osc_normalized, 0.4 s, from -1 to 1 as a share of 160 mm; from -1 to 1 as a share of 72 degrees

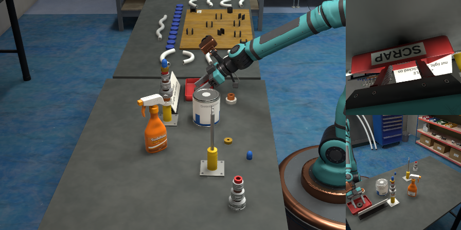R 579 -275 23, 77 -15 -62, 20 98 0, 62. Camera 939 1421 967, -12 -84 -53, -99 17 -4

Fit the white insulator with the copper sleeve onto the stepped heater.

[-0.068, 0.049, 0.342, -0.005, -0.005, -0.041, -0.30]
